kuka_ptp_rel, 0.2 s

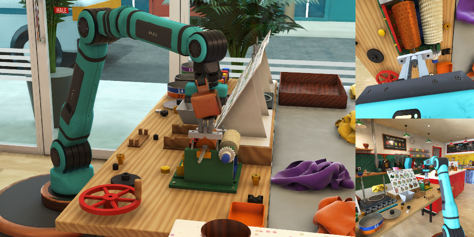R joints 43 20 74 0 85 51, 650 -546 957, 0 0 -100, 100 -6 0, 17. Base. Camera 762 -1933 1414, -13 95 -30, 99 14 1

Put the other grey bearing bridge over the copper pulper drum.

PTP_REL {A1 0.06, A2 0.24, A3 0.09, A4 0.18, A5 0.21, A6 -0.08}
GRIP(0.0)
